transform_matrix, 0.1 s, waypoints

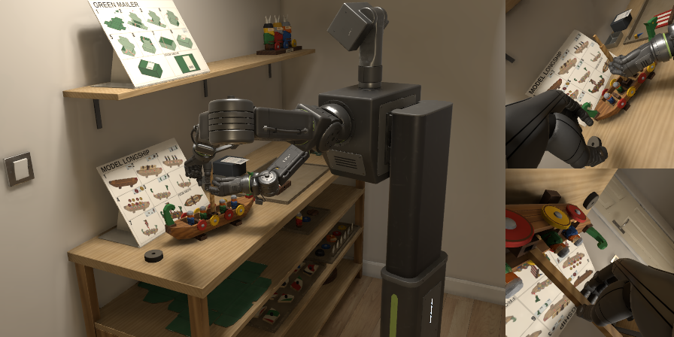R 565 154 1007, 100 -3 2, 3 99 -10, 8, tips 13 29 105, 19 51 106, 5 50 105, -8 35 48, -18 35 44. L 400 330 1096, 0 0 -100, -96 26 0, 20, tips 13 -17 105, 13 -62 105, 5 -37 62, -8 -34 55, -18 -33 50. Base. Camera -661 1195 1574, 67 -68 -30, -72 -69 -4
right matrix: 0.013 0.028 1.000 0.565 -0.098 0.995 -0.027 0.154 -0.995 -0.098 0.015 1.007; gripper: 0.008; thumb: 0.013 0.029 0.105; index: 0.019 0.051 0.106; middle: 0.005 0.050 0.105; ring: -0.008 0.035 0.048; little: -0.018 0.035 0.044
left matrix: -0.264 -0.965 0.000 0.400 -0.965 0.264 0.000 0.330 0.000 0.000 -1.000 1.096; gripper: 0.020; thumb: 0.013 -0.017 0.105; index: 0.013 -0.062 0.105; middle: 0.005 -0.037 0.062; ring: -0.008 -0.034 0.055; little: -0.018 -0.033 0.050
base: 0.000 0.000 0.000

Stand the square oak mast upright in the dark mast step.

right matrix: 0.013 0.024 1.000 0.565 -0.085 0.996 -0.022 0.153 -0.996 -0.085 0.015 1.003; gripper: 0.000; thumb: 0.015 0.038 0.103; index: 0.019 0.047 0.104; middle: 0.005 0.046 0.103; little: -0.018 0.034 0.044
left matrix: -0.264 -0.965 0.000 0.400 -0.965 0.264 0.001 0.329 -0.001 0.001 -1.000 1.096; thumb: 0.013 -0.016 0.105; middle: 0.005 -0.037 0.061; little: -0.018 -0.033 0.049
base: -0.001 0.000 0.001
